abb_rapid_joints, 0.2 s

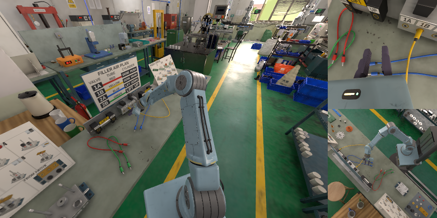R joints 15 44 32 98 46 37 58, 638 206 118, 24 76 -61, 95 -30 0, 26. Torso joints 497. Camera 20 159 643, 71 -23 -66, -31 -95 0
MoveAbsJ [15.0,43.8,32.4,97.9,45.7,36.9,57.9], vmax, fine, tool0;
g_MoveTo 26.5;
Set_torso [497.4];

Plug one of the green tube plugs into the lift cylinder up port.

MoveAbsJ [14.8,44.7,33.0,97.0,33.0,49.5,52.4], vmax, fine, tool0;
